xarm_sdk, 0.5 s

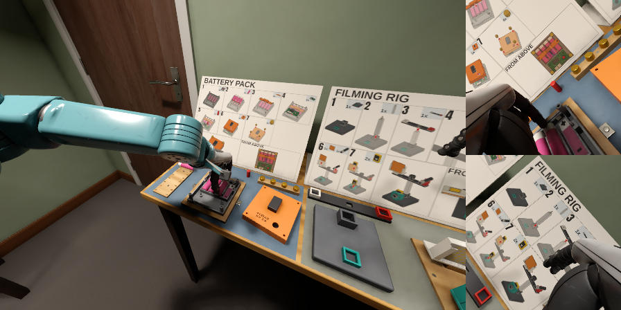R 535 -353 191, 0 0 -100, 100 0 0, 96, tips 15 -12 123, 21 106 124, 4 106 125. L 568 113 33, 0 0 -100, -97 22 0, 29, tips 15 -16 124, 15 -77 125, 7 -44 69. Base. Head 12 36. Camera 256 17 364, 80 16 -58, 20 -98 0
right.set_servo_cartesian([534.9, -353.4, 191.5, 179.9, 0.0, 89.9])
right.set_gripper_position(850)
right.move_thumb(15.0, -12.0, 123.1)
right.move_index(21.2, 105.6, 124.3)
right.move_middle(4.0, 106.3, 125.3)
left.set_servo_cartesian([567.7, 112.6, 33.2, -179.8, -0.2, -102.9])
left.set_gripper_position(259)
left.move_thumb(14.8, -16.2, 124.3)
left.move_index(15.3, -76.9, 125.2)
left.move_middle(6.6, -43.9, 69.4)
base.move(0.0, 0.0, 0.0)
head.move(11.5, 35.5)

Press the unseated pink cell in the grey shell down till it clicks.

right.set_servo_cartesian([535.8, -353.1, 190.9, 179.9, 0.0, 89.9])
left.set_servo_cartesian([567.6, 113.1, 37.7, -180.0, -0.1, -102.8])
left.set_gripper_position(101)
left.move_thumb(15.4, -26.1, 122.8)
left.move_index(15.8, -67.8, 123.6)
left.move_middle(6.6, -44.0, 66.4)
head.move(11.7, 35.6)
